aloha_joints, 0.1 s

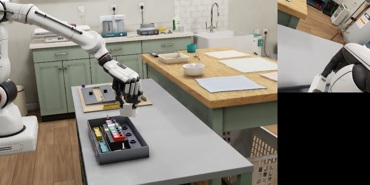R joints 18 1 115 -25 33 16, 594 -186 156, -1 0 -100, 85 -52 -1, 21, tips 21 38 176, 21 96 177, 9 64 89, -14 60 80, -31 59 73. Torso joints 405. Base. Camera 337 -1584 605, 20 94 -27, 97 -23 -5
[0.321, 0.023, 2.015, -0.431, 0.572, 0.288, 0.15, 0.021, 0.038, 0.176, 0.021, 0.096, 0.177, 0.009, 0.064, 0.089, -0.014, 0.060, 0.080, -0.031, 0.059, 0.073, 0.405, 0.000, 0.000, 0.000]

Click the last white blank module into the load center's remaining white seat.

[0.423, 0.020, 2.017, -0.157, 0.537, -0.116, 0.04, 0.022, 0.051, 0.173, 0.023, 0.084, 0.175, 0.009, 0.063, 0.090, -0.015, 0.060, 0.080, -0.030, 0.059, 0.073, 0.405, 0.000, 0.000, 0.000]
